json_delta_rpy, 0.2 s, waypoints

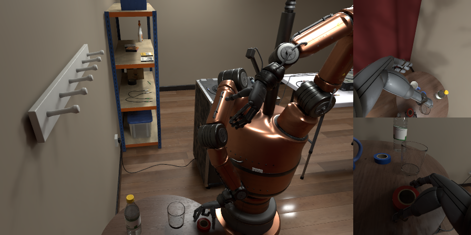R 400 -78 759, 60 9 -80, 14 -99 -1, 76, tips 13 -6 105, 20 81 107, 5 85 105, -9 34 55. L 451 3 1376, 29 -73 -61, -77 -56 31, 81, tips 13 10 103, 18 -89 104, 3 -89 105, -11 -90 102. Camera 1058 247 1700, -71 -52 -48, -59 81 0

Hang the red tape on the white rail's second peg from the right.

{"right": {"position": {"x": 2.2, "y": -0.1, "z": -2.6}, "rotation": {"roll": 0.1, "pitch": 0.1, "yaw": -0.1}, "grip": 0.86, "thumb": {"thumb_x": -0.1, "thumb_y": 4.1, "thumb_z": 0.5}, "index": {"index_x": 0.3, "index_y": 2.8, "index_z": -0.8}, "middle": {"middle_x": 0.0, "middle_y": -1.7, "middle_z": 0.0}, "ring": {"ring_x": 0.0, "ring_y": 0.0, "ring_z": -0.1}}, "left": {"position": {"x": -0.2, "y": -0.1, "z": 0.0}}}
